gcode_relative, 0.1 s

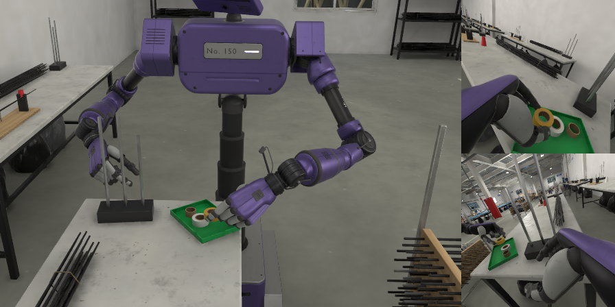R 377 -444 94, 7 79 -60, 100 -9 0, 51, tips 26 28 217, 26 135 220, 11 76 130, -17 70 116, -37 68 104. L 652 -51 79, -37 -66 -65, -87 49 0, 35, tips 26 -39 218, 26 -122 220, 11 -78 110, -17 -73 98, -38 -73 89. Camera 2173 21 978, -92 -1 -39, -2 100 1

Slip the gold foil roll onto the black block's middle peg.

T1 G91 G1 X0.0 Y0.0 Z0.0 A0.0 B0.0 C0.0 S50.7
T2 G91 G1 X0.3 Y-13.4 Z18.7 A0.2 B0.3 C0.1 S20.3
